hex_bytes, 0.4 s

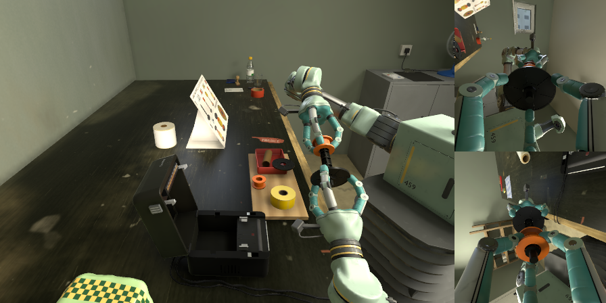R 243 329 633, -1 48 -88, 52 75 41, 29, tips 0 -19 146, 20 13 146, -20 12 146. L 239 375 536, 4 -42 91, -52 -78 -34, 80, tips 0 47 146, 42 -25 146, -42 -25 146. Base. Camera 1456, -1 48 88, 100 1 0

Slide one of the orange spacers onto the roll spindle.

7FF7D6997800800800E7C8008008008008008008008008008008008008008008008A8800800800800800800800800800800800800
